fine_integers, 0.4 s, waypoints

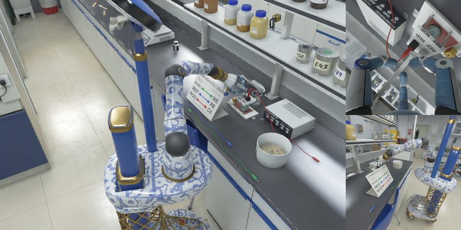R 500 497 1012, 80 1 -60, -24 92 -31, 29, tips 0 -23 132, 20 11 132, -19 11 132. Base. Camera 3 -956 2022, 4 78 -62, 100 -8 -5
50046,49689,101219,-4533,21787,-2163,2912,0,-2259,13231,1966,1128,13244,-1940,1124,13235,0,0,0

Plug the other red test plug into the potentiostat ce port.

49983,49098,102435,-4513,21802,-2182,2927,0,-2276,13236,1983,1128,13237,-1952,1132,13229,1,1,0
